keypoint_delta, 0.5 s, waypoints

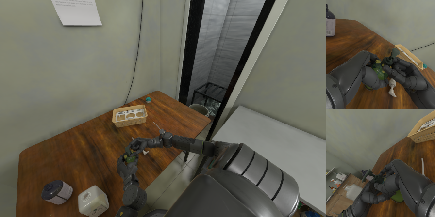R -171 555 302, -64 9 -77, -77 -1 64, 11, tips 17 29 124, 16 66 125, 6 45 63, -10 43 55, -22 42 50. L -174 599 308, 15 42 90, 99 0 -17, 47, tips 16 -13 124, 21 -73 125, 4 -77 125, -13 -78 121, -27 -88 110. Base. Head -42 38. Camera 674, 1 63 78, 100 -1 0

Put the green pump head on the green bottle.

R500500500504501498497501503t500498500i500503500m500500500r500500500l500500500 L500500500485500502514500497t501470494i499518496m500510498r500504500l500499500 B500500500
